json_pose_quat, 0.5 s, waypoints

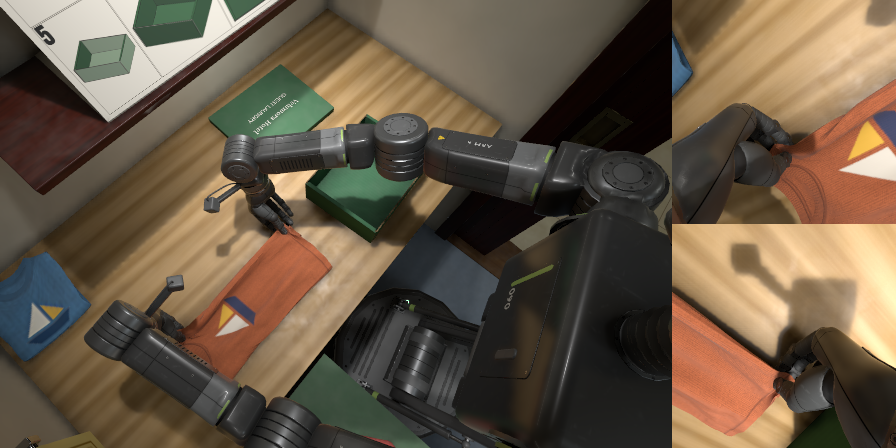R 498 -58 31, -80 16 -57, 56 -11 -82, 0, tips 16 45 122, 22 59 126, 4 56 125, -13 52 122, -28 54 109. L 566 250 29, -52 11 -85, -83 17 53, 0, tips 14 -49 121, 23 -58 126, 2 -57 125, -13 -51 122, -27 -53 109. Base. Camera 296 172 857, 11 -34 -93, -89 -45 6
{"right": {"position": [0.498, -0.058, 0.031], "rotation": [0.357, -0.683, -0.566, 0.293], "gripper": 0.000, "thumb": [0.016, 0.045, 0.122], "index": [0.022, 0.059, 0.126], "middle": [0.004, 0.056, 0.125], "ring": [-0.013, 0.052, 0.122], "little": [-0.028, 0.054, 0.109]}, "left": {"position": [0.566, 0.250, 0.029], "rotation": [0.176, 0.606, -0.745, -0.214], "gripper": 0.000, "thumb": [0.014, -0.049, 0.121], "index": [0.023, -0.058, 0.126], "middle": [0.002, -0.057, 0.125], "ring": [-0.013, -0.051, 0.122], "little": [-0.027, -0.053, 0.109]}, "base": [0.000, 0.000, 0.000]}

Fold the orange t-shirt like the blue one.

{"right": {"position": [0.508, -0.060, 0.028], "thumb": [0.021, 0.081, 0.098], "index": [0.019, 0.033, 0.113], "middle": [0.005, 0.044, 0.119]}, "left": {"position": [0.575, 0.248, 0.026], "rotation": [0.172, 0.600, -0.751, -0.216], "thumb": [0.021, -0.081, 0.099], "index": [0.019, -0.033, 0.114], "middle": [0.004, -0.045, 0.119]}}
